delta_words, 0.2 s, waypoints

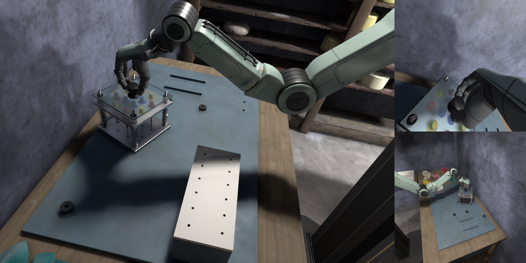R -140 433 676, -6 100 4, -84 -7 54, 29, tips 20 27 148, 31 76 149, 8 74 149, -13 52 67. Base. Camera 1493, 8 66 75, 99 -12 0

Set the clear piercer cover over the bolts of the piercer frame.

R away 2 tipaway 0 close 15t500519495i499493498m499489496r500500500 B500500500
